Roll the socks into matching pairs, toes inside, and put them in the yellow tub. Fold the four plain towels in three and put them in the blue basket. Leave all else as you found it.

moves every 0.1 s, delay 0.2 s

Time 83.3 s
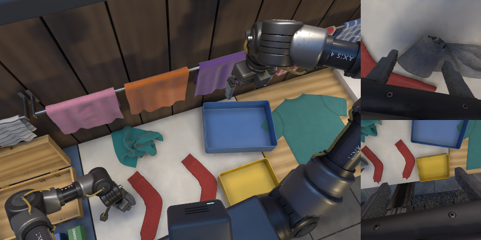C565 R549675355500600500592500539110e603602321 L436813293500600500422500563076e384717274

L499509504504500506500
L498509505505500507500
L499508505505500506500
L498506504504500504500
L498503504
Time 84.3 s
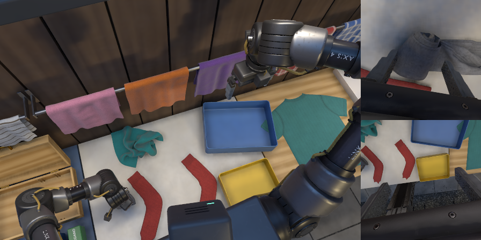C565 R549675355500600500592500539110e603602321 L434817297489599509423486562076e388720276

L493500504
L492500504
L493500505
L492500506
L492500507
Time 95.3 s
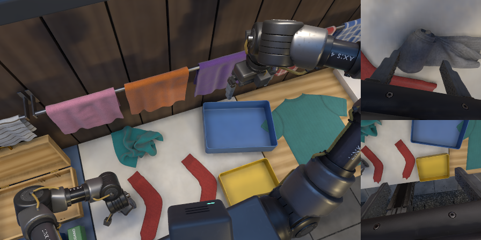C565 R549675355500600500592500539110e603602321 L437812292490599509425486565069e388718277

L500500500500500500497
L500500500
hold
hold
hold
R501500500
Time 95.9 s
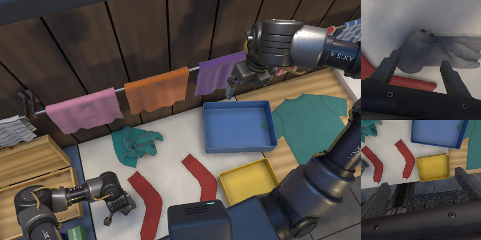C565 R549675355500600500592500539110e603602321 L437812292490599509425486565070e388718277

R504499501
R508499502501501501500
R513499504502503502500
R518500505502503502500e515502491
R522500506502504503500e518502487
R525501506502504503500e522504486
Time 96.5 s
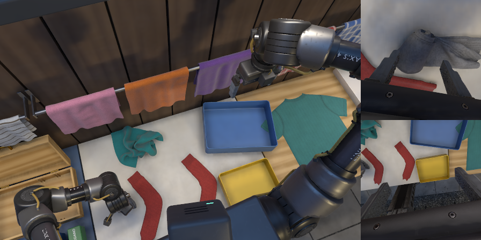C565 R554675356498600502593501536110e608603319 L437812292490599509425486565070e388718277

R529502506502505504500e526507485
R532504506502505505500e529510484
R535507506502505506500e531513482
R536510505502505506500e532516482
R537513503502505507500e534520481
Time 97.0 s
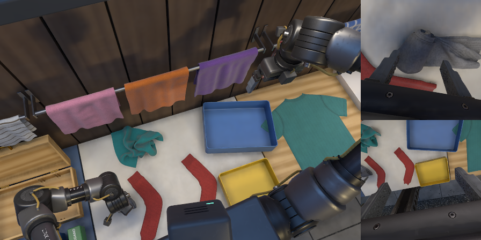C565 R567676359491599505595507530110e618605313 L437812291490599509425486565070e388718277

R536518501502504507500e535524481
R533523500502504508500e535529482
R529528499501503509500e535534484
R524532498500502510500e533538487
R518537497500500511500e530542490
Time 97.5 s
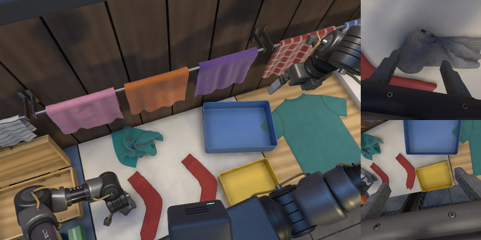C565 R584685360478597509595519523110e636617303 L437812291490599509425486565070e388718277

R510541497500498511500e527545493
R501544496499496511500e523548498
R492545496499495511500e518549503
R482546496499493511500e514552509
R473546495500491511500e509553513
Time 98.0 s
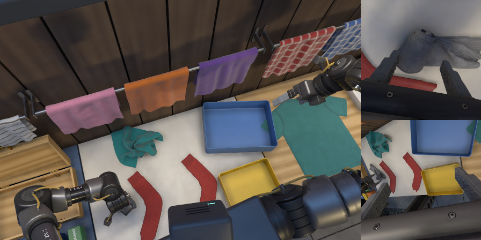C565 R590705359459591508589538525110e650639299 L437812291490599509425486565070e388718277

R465544494500488511500e504551518
R458540493501486510500e498546523
R451536492501485509500e491543530
R448532490502484508500e486539531
R446528488503482507500e482535534
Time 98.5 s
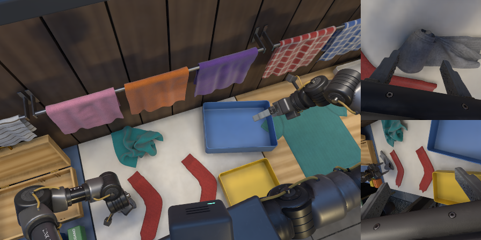C565 R574726356442581498574554541110e654664307 L437812291490599509425486565070e388718277

R446525486504481505500e477528537
R447520485505480504500e473516540
R450517484506480502500e470508540
R456515483506480501500e468503539
R461514483507480499500e466499537
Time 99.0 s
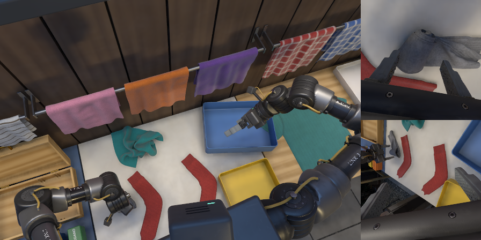C565 R545740349438576482549556567110e641680328 L437812291490599509425486565070e388718277

R468512484508481498500e467494533
R475511486508481497500e467487530
R481510488508482496500e467481528
R486509491509483495500e468479525
R492508494509485494500e470477520
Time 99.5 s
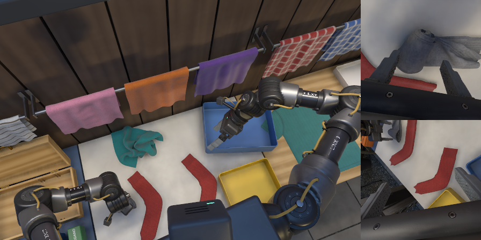C565 R530746342448581473526546585110e627678342 L437812291490599509425486565070e388718277

R497507496509486494500e471475516
R501506499509487494500e474474513
R504505501509488493500e475474511
R506504503508490493500e477474509
R507502505508491494500e480475506
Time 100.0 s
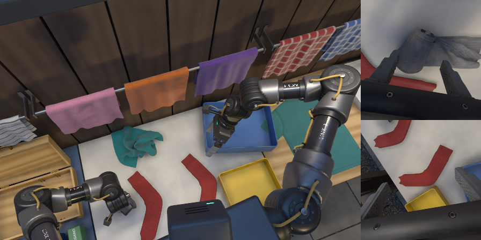C565 R528750340463589475507530595110e612666352 L437812291490599509425486565070e388718277

R508502506507493494500e483478504
R508501505506494495500e486481502
R507500505505495496500e488484502
R506500505504496496500e490487502
R505500504503497497500e492490501
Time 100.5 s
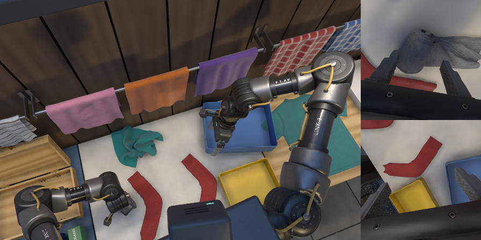C565 R532751343476595482496517598110e602653355 L437812292490599509425486565070e388718277

R504500502e495494499
R502499501501499499500e498496500
hold
hold
hold
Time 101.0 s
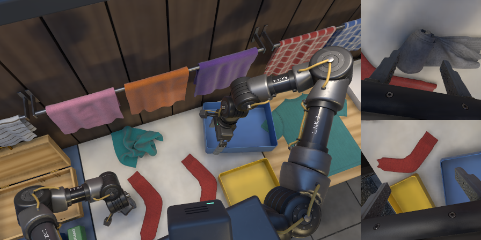C565 R533751344479597485493514599110e600650355 L437812292490599509425486565070e388718277

hold
R495503497500499501500 L499495498501501499500
R491506495500498501500e494511504 L498490496502501498500
R486510492500497502500e491518506 L496485495502502497500
R483512490500496502497e490522508 L494482493502502496500
R479514488500494503500 L494478492503502494500
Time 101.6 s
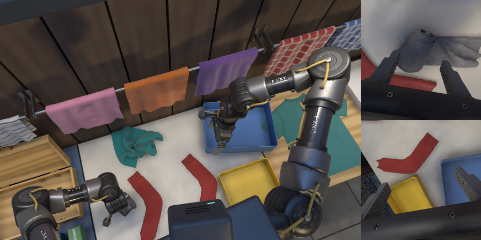C565 R531753343479596484491514599110e598654357 L436810291491599511425487565070e385717275

R477516487500493503495 L494476491504502494500
R474518485500493504500 L494476491505503493500
R472519484500493504500 L494477490505503493500
R471520483500493504500 L494480490505503492500
R469521482500492504496 L496482491505503492500
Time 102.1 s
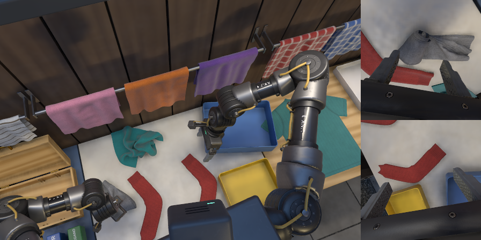C565 R521760337476595482481514597105e590662361 L434800287501599516427489567070e375711267

R468523481500492505500e467522506 L497486492506504491500
R467522482500492505497 L498489493508504490500
R467523481501492505500 L498490493510504489500
R467522480501492505500 L499490493513505488500
R469521482501493505500 L499490494515505488500
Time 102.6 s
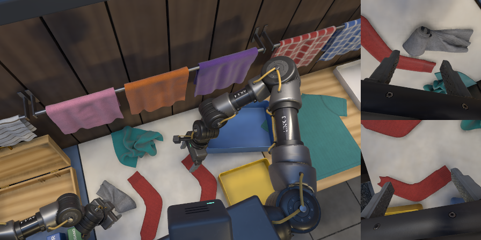C565 R506771328472594478467512594098e574673364 L432791283516595526430493571070e363707245

R471519484500494504497 L498490495516505488500
R473517485500494504500 L499491496517505488500
R476516486501495504500e476515496 L499492496517505488500
R478515487501496503500e479514496 L499492496517504488500
R479514488501496503497e480514495 L499492495517504489500
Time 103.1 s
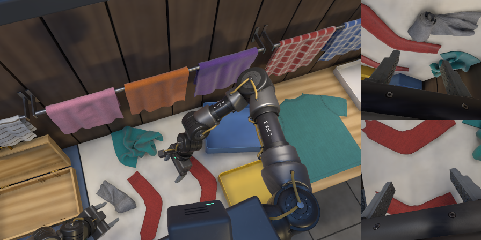C565 R490781320468591475455509589095e559685363 L431787280537582545434489575070e358704214

R480512488500496503500 L500492495518504489500
R481511489500497503500 L500491495518504489500
R482511490501498502500 L499492495518503489500
R482510490501498502500 L499492495517503490500
R481510489501498502500 L499492495517502490500
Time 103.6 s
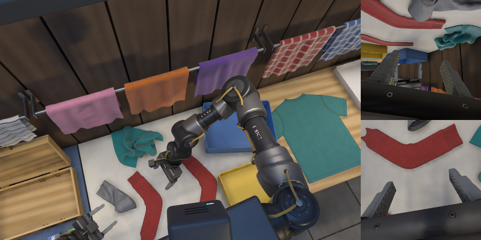C565 R479788313465590473449505586092e549693360 L431782278554557562437479575070e359702201

R480510489501498502496 L499492495518502490500
R479511488501498502500 L499492495518502490500
R478512488502498502495e477511489 L499492495518502490500
R476513487502498503500e477511488 L499492496516501491500
R476513486503498503500 L499493496514500492500
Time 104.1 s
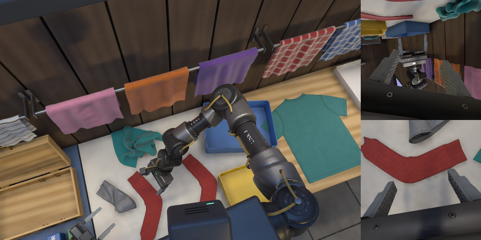C565 R470793308463589474445502584088e540699356 L430778275564526572435468569070e361706197

R476512487503498503500 L500494497511500494500
R476511486503498503497 L500496497509500496500
R476511487503499503500 L500498498505500498500
R477511487502499502500
R479510489503499502500
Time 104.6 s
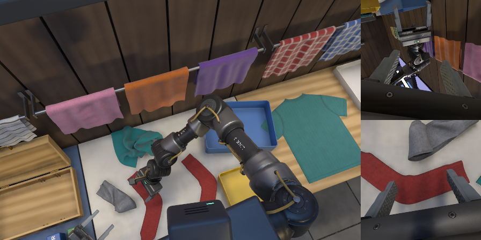C565 R457799301460589476442496582084e528705349 L429775273567502574432461562070e365714197

R480510489503499503497
R481509490503499503507e483507486
R483508490502499502500
R485507492502499502500
R487506493
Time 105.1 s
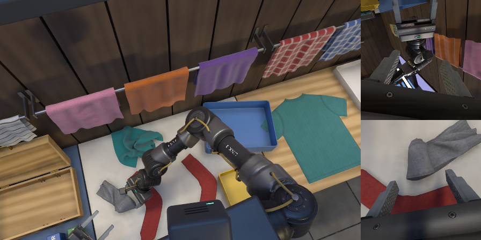C565 R446805296457588479441490580081e520711342 L429775273567500574432461561070e365715197

R489505494502500501500
R492504495502500501503e496508492
R496502497
R498500499500500500496
hold
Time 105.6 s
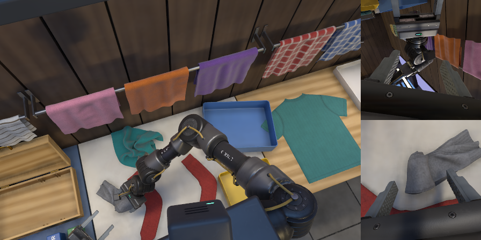C565 R440808292455588482441486579084e515714337 L429775273567500574432461561070e365715197

R500500500
hold
hold
hold
R501504501
R500509501500500501503
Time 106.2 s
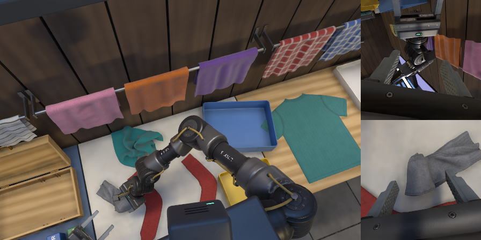C565 R440808292455588482441486579080e515714336 L429775273567500574432461561070e365715197

R500515501
R500518500500500500496e503516492
R500519501
R500518500500500500491
R500515500
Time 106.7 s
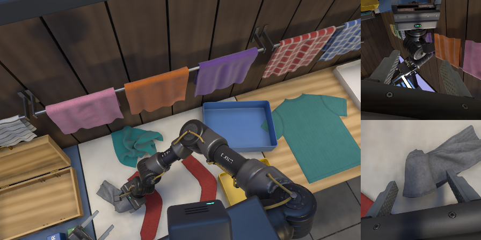C565 R440814292455587482441486579083e515719334 L429775273567500574432461561070e365715197

R501511500500500500495e504511494
R501507501
R501504500500500500493
R501501499499500500500
R502501497499500499491
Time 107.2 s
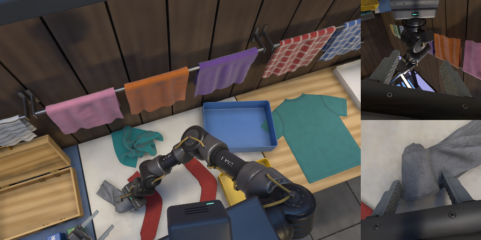C565 R440820292455587481440486579062e517724331 L429775273567500574432461561070e365715197

R502501497498500499500
R502501497498500499490
R502500498498500498500
R502500498498500498490
R501500498497500498500
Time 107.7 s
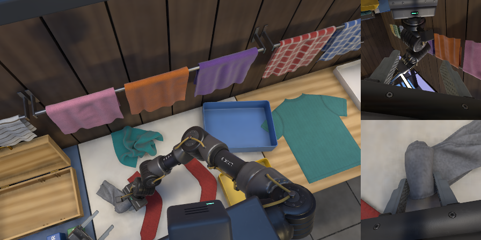C565 R440821291457588479440489579043e517725330 L429775273567500574432461561070e365715197

R502500498496500497490
R502499498495500496500
R502499498495500496490
R501499499495500496500
R501499499495500496494
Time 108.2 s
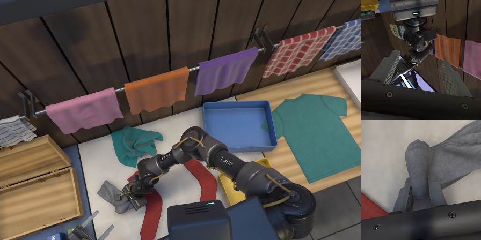C565 R441821290461588474440498580017e516725330 L429775273567500574432461561070e365715197

R501499499495500497500
R501500499497500497500
hold
hold
hold
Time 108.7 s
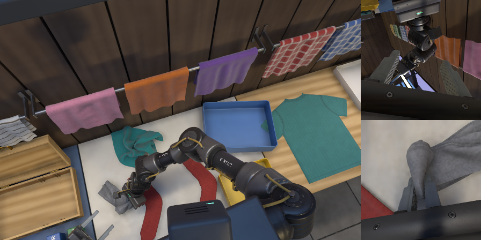C565 R442820290466588467440507580013e515724329 L429775273567500574432461562070e365715197

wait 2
R501495501
R501489503499499500500
R500484506
R500480507500498500500
R500476508500497500500
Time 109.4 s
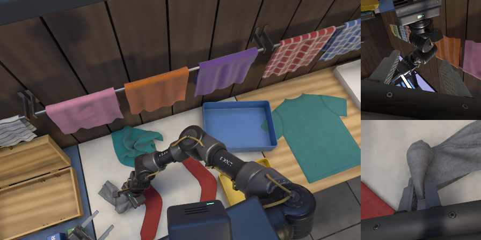C565 R442818290467588467440507579013e515723330 L429775273567500574432461561070e365715197

R500474508500497500500
R501472508500497500500e500478515
R501471509500497500500e500476515 Le499500504
R502471509499497500500
R502472508499497500500
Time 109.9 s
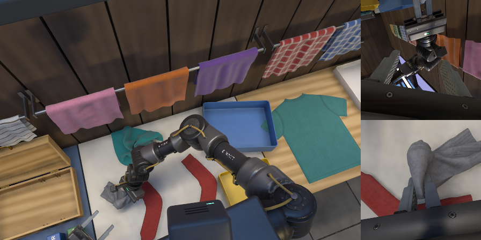C565 R442804295468588466436506576013e515712338 L429775273567500574432461562070e365715197

R504475506500497500500
R504478504500497500500
R506480504500497500500
R508482504500497500500
R511483504500496500500
